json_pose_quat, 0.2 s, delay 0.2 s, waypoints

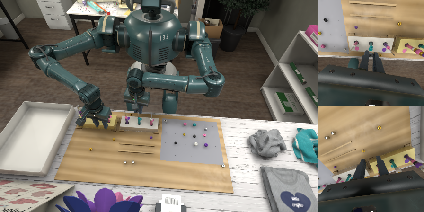R 442 -199 941, 0 0 -100, -16 -99 0, 32. L 358 -38 960, 0 -1 -100, -17 -98 1, 13. Base. Camera 886 74 1647, -64 -2 -77, -6 100 3
{"right": {"position": [0.442, -0.199, 0.941], "rotation": [0.001, 0.997, -0.082, -0.001], "gripper": 0.032}, "left": {"position": [0.358, -0.038, 0.960], "rotation": [0.003, 0.996, -0.088, 0.000], "gripper": 0.013}, "base": [0.000, 0.000, 0.000]}

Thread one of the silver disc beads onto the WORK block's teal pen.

{"right": {"position": [0.442, -0.198, 0.941]}, "left": {"position": [0.360, -0.038, 0.920], "rotation": [0.000, 0.996, -0.090, 0.002], "gripper": 0.010}}
